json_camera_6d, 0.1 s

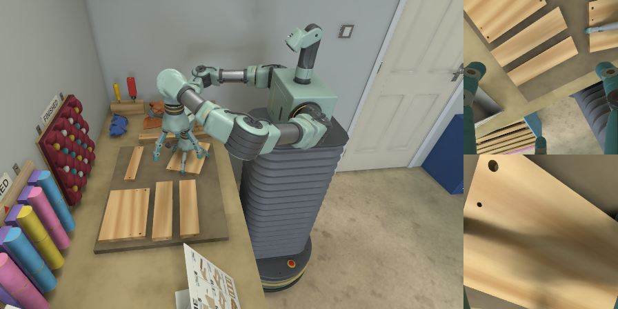R -216 31 1328, -6 78 63, 13 -62 78, 142, tips 0 -97 135, 85 48 136, -88 49 135. L -185 -19 925, -6 78 63, -16 -63 76, 142, tips 0 82 147, 71 -41 147, -71 -41 147. Base. Camera 900, 6 -78 -63
{"right": {"position": [-0.216, 0.031, 1.328], "rotation": [-0.989, -0.132, 0.066, 0.134, -0.615, 0.777], "gripper": 0.142, "thumb": [0.000, -0.097, 0.135], "index": [0.085, 0.048, 0.136], "middle": [-0.088, 0.049, 0.135]}, "left": {"position": [-0.185, -0.019, 0.925], "rotation": [-0.986, 0.055, -0.160, -0.159, -0.627, 0.762], "gripper": 0.142, "thumb": [0.000, 0.082, 0.147], "index": [0.071, -0.041, 0.147], "middle": [-0.071, -0.041, 0.147]}, "base": [0.000, 0.000, 0.000]}

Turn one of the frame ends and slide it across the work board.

{"right": {"position": [-0.194, 0.034, 1.330], "rotation": [-0.994, 0.011, -0.110, -0.092, -0.629, 0.772], "gripper": 0.142, "thumb": [-0.001, -0.090, 0.139], "index": [0.062, 0.039, 0.147], "middle": [-0.059, 0.043, 0.147]}, "left": {"position": [-0.185, -0.019, 0.925], "rotation": [-0.986, 0.055, -0.160, -0.159, -0.628, 0.762], "gripper": 0.142, "thumb": [0.000, 0.082, 0.147], "index": [0.071, -0.041, 0.147], "middle": [-0.071, -0.041, 0.147]}, "base": [0.000, 0.000, 0.000]}
